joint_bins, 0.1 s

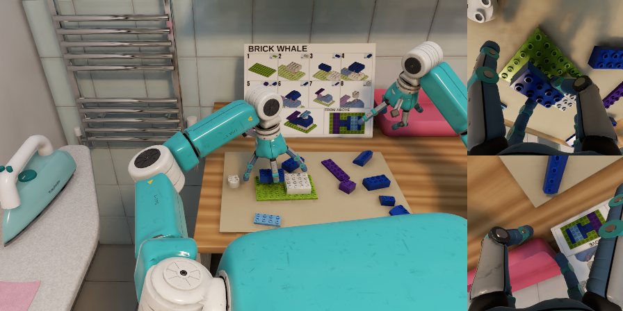R joints 75 49 -23 82 58 -113 23, 603 -322 136, 35 -2 -94, 93 13 34, 46, tips 0 -29 124, 96 0 109, 0 30 123, -93 0 112. L joints 89 30 -53 83 -92 98 64, 496 30 61, 0 -17 -98, 99 -10 1, 27, tips 0 18 123, 76 0 122, 0 -22 123, -76 0 122. Torso joints 300. Base. Camera -261 229 667, 81 -10 -58, -13 -99 -1

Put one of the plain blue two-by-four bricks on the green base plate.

128 128 128 128 128 128 128 92 128 128 128 128 128 128 128 128 128 128 128 128 128 128 128 127 129 128 128 24 128 128 128 128 128 128 128 128 128 128 128 128 128 128 128 128
